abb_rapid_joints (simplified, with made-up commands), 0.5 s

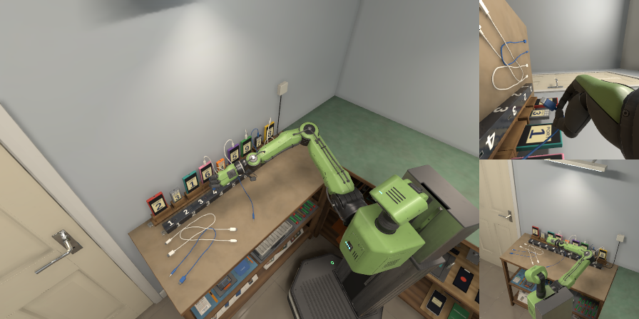R joints -9 111 106 -8 56, 601 -433 155, 77 -39 -51, 59 73 35, 0, tips 18 38 107, 19 51 108, 7 44 63, -10 43 56. Torso joints 481. Base. Camera 631 301 1041, -16 -68 -72, -97 25 -3
MoveAbsJ [-8.6,110.8,105.7,-7.9,55.9], v10, fine, tool0;
g_MoveTo 0.0;
Set_thumb [17.5,38.4,106.8];
Set_index [19.0,51.5,108.5];
Set_middle [6.8,44.4,63.4];
Set_ring [-10.1,42.9,56.0];
Set_torso [480.9];
Set_base [0.0,0.0,0.0];

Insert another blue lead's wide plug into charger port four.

MoveAbsJ [-19.0,118.5,117.2,-44.9,50.2], v300, fine, tool0;
Set_thumb [20.6,59.5,91.6];
Set_index [24.0,31.6,92.4];
Set_middle [6.8,44.5,63.3];
Set_ring [-10.1,43.2,56.7];
